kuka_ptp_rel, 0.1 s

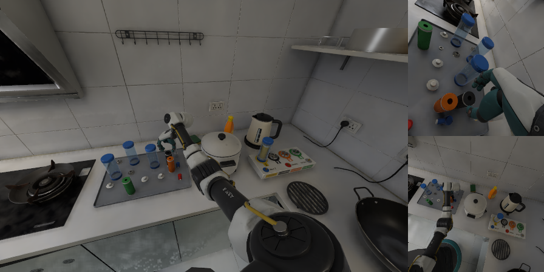R joints 54 22 57 40 -84 -43, 643 -367 927, 0 0 -100, 83 55 0, 43, tips 14 18 124, 24 75 125, 7 76 125, -10 40 66, -22 39 60. Torso joints 347. Base. Head -45 34. Camera 73 -67 1465, 56 -59 -58, -71 -71 2

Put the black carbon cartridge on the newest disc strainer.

PTP_REL {A1 -0.34, A2 -0.17, A3 -0.99, A4 0.03, A5 1.12, A6 -0.69}
GRIP(43.3)
